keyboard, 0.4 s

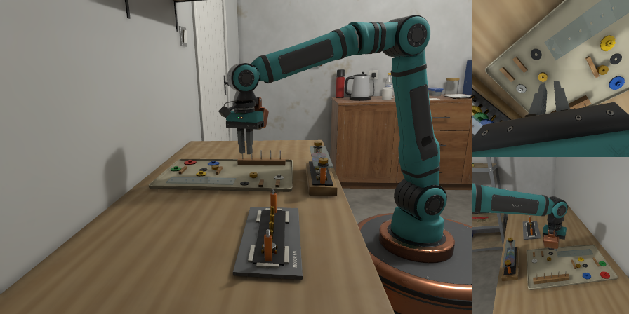R 20 264 1002, 0 100 -1, -86 1 52, 16. Camera 1160, -1 27 96, 100 5 0

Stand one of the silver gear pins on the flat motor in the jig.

> a7 w91
